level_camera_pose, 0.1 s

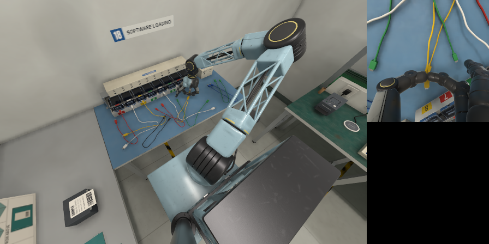R 44 772 747, -8 100 1, -99 -8 15, 0, tips 0 -12 158, 30 95 176, 0 7 161, -30 97 176. Base. Camera 1630, 0 85 53, 100 0 0
R511693437492600501401492515000t500500500i500500500m500500500r500500500 B500500500

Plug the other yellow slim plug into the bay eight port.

R516691444493600495400492494000t500515490m500476483r500499500
